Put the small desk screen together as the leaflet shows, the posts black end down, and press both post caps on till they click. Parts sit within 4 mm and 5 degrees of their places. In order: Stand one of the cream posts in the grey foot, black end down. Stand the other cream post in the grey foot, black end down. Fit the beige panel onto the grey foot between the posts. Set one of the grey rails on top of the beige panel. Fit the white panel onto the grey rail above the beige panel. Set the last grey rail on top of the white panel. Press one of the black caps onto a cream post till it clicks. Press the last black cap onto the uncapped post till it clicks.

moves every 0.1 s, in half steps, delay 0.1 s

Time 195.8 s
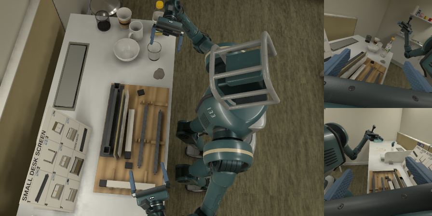C565 R513758437485507401404476513110e564816486 L495774311477507597596483524110e557824269

hold
hold
hold
hold
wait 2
L498516500514500495500
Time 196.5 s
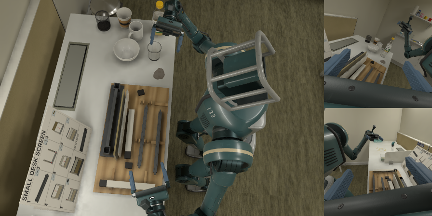C565 R513758437485507401404476513110e564816486 L495774311477507597596483524110e557824269

L498530500527498486460
L500538498542496477460
L504540496556496468460
L506534494561496461460
L507526491559496459464
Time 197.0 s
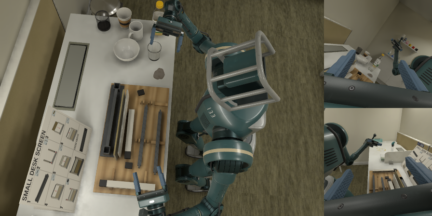C565 R513758437485507401404476513110e564816486 L495783311472476593588456516085e567834282

L507522489557496458500
L507520489559496455500
L507518487559496453500
L505518486557494454500
L503524484555494454500e567492567
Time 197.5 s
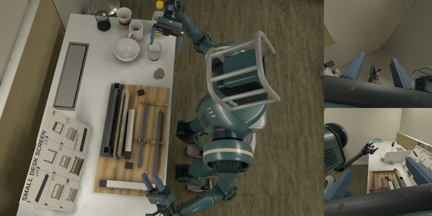C565 R513758437485507401404476513110e564816486 L497789307450446568561423484054e586839302

L499530482554492452500
L492536479552490450500e577472532
L488542479550490448500e577466510
L486550477548488446500e569466505
L482556477548486444500e562464493
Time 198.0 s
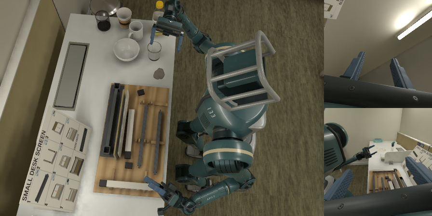C565 R513758437485507401404476513110e564816486 L496798302419452534526420446054e606833314

L480560477546486444500
L478564476544488442500
L478562478540488445500
L478560480536486447500
L481562481536486443500e471416312
